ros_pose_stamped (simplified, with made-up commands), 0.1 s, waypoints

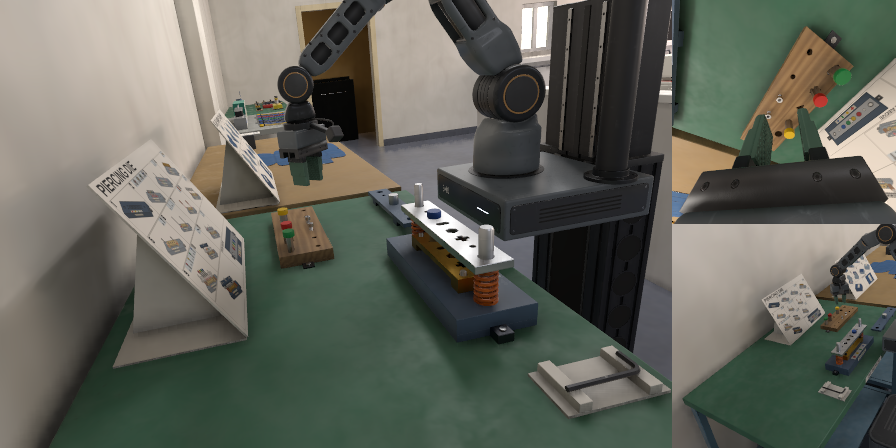R 502 -25 154, 0 1 -100, 73 68 0, 34. Base. Camera 592 870 371, -14 -93 -34, -98 19 -11
pose: {position: {x: 0.5023, y: -0.0247, z: 0.1537}, orientation: {x: -0.400, y: -0.916, z: -0.003, w: 0.003}}
gripper: {position: 0.0337}
base: {forward: 0.0000, left: 0.0000, turn_left: 0.000}

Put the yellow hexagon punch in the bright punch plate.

pose: {position: {x: 0.5511, y: -0.0833, z: 0.1231}, orientation: {x: -0.417, y: -0.909, z: 0.000, w: 0.001}}
